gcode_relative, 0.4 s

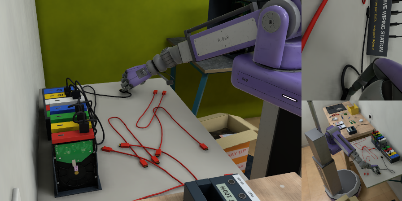R 218 -585 17, 9 -73 -68, 99 14 -2, 6, tips 15 30 122, 15 65 123, 6 36 87, -8 31 79, -18 33 71. Base. Camera 911 569 604, -52 -74 -43, -82 57 2

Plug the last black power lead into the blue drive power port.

G91 G1 X1.6 Y0.6 Z2.6 A0.0 B0.0 C0.0 S10.8
M100 (thumb) -0.3 -2.4 -0.1
M100 (index) -0.2 2.9 0.1
